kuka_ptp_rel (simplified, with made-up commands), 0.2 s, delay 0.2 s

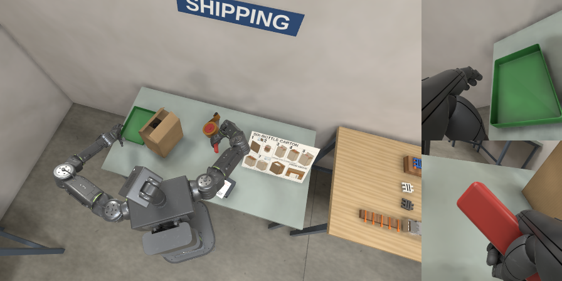R joints 70 54 -117 59 -35 66 73, 425 -367 801, -23 -1 -97, -1 100 0, 0, tips 2 41 94, 16 28 82, 5 30 68, -7 23 66, -16 26 67. L joints 93 48 -117 94 57 -36 63, 597 209 944, -1 -11 -99, -99 11 -1, 81, tips 13 31 89, 18 -110 90, 3 -111 91, -11 -111 87, -26 -106 69. Torso joints 782. Base. Camera -185 -159 2370, 39 -11 -91, -26 -96 0

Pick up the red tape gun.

R: PTP_REL {A1 1.50, A2 0.27, A3 -1.47, A4 0.81, A5 0.53, A6 -0.12, A7 0.17}
L: PTP_REL {A1 0.10, A2 0.01, A3 0.00, A4 0.01, A5 0.16, A6 -0.05, A7 -0.12}
SET_torso({t1 -0.9})
